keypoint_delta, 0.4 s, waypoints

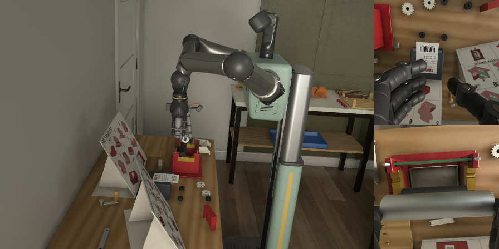R 33 706 1790, 18 98 -1, -2 -1 -100, 126, tips 0 -79 143, 23 84 143, 0 77 144, -23 84 143. L -4 602 1492, 1 100 1, -4 1 -100, 27, tips 0 23 145, 23 -21 147, 0 -21 147, -23 -22 147. Base. Camera 909, 2 35 94, 100 -6 0

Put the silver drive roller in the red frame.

R505497500499500496500500505t500551508i500500500m500422498r500504497 L506498500498500505498500496t500499499i500500500m500500500r500500500 B471497497
